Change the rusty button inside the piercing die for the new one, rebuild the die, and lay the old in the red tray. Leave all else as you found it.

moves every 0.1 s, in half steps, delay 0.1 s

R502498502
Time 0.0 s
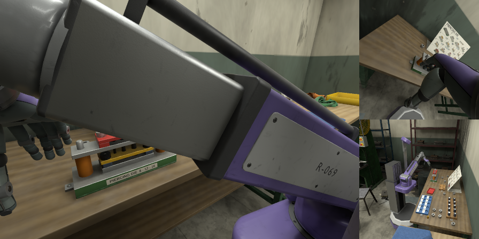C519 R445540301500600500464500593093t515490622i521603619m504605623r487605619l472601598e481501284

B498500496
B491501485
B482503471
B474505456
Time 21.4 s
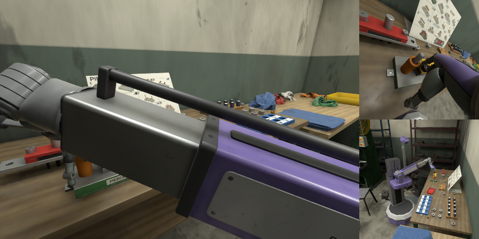C519 R444563336500600500511500599067t515490622i521609617m506536587r492531579l482532570e469519302

R558498487i497491503
R552500523i492493502
R527502546i495499500
R490500549498502500500i496501499
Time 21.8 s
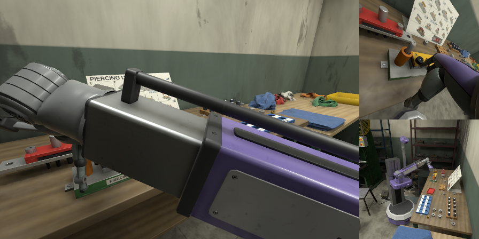C519 R453563338500600500511500599062t515490622i517598620m506536587r492531579l482532570e477520304

R466498536i497504498
R452498507i500506498
R449500477i504502500
R475500452i505497502
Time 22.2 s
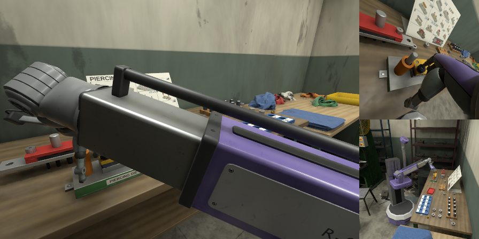C519 R445563341500600500512500599069t515490622i513612615m506536587r492531579l482532570e469519307

R507500444i504491504
R539498459i500488505
R556498487i495488504
R553500519i489487504
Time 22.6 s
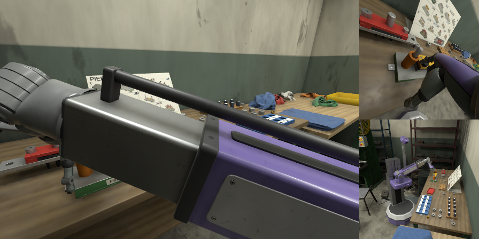C519 R448562334500600500509500600064t515490622i527602620m506536587r492531579l482532570e474519300

R536502546i487494501
R494500550i495500499
R464500536i499505499
R450500506i502508498
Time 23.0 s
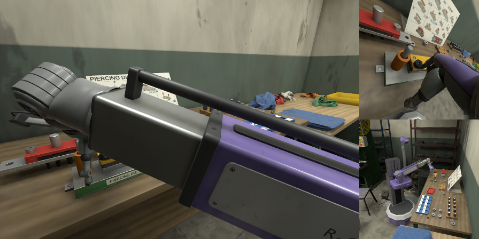C519 R451562342500600500512500599063t515490622i511601619m506536587r492531579l482532570e474519307

R450500476i505504499
R475500452i506497502
R508500442i503492504
R539498459i499490504
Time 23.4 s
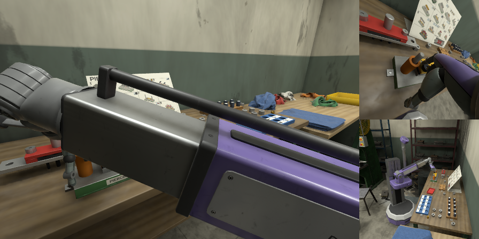C519 R444563336500600500511500599068t515490622i522610616m506536587r492531579l482532570e469519302

R555498489i495490503
R556500526i490491502
R539500551i494498500
R516500544i498502499
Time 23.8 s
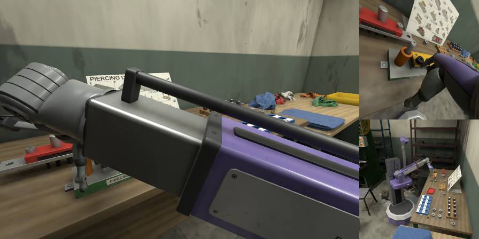C519 R453563339500600500511500599062t515490622i516599620m506536587r492531579l482532570e478519304

Ri499504499
R502498502i500504499
hold
hold
